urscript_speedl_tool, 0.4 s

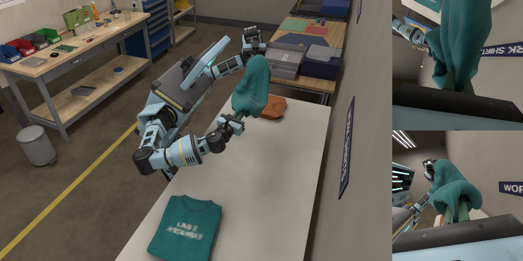R 179 699 968, 60 -17 78, 79 -1 -61, 6. L 269 596 1186, 3 41 -91, 100 1 4, 12. Base. Camera 2013, -2 64 77, 100 3 0

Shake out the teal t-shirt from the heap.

speedl(in_tool([0.188, -0.002, 0.024, -0.05, 0.07, 0.00]), a=5) # right
rq_move(240) # right
speedl(in_tool([0.054, 0.002, 0.019, 0.05, 0.02, 0.02]), a=5) # left
rq_move(241) # left
set_base([0.000, 0.000, 0.000])
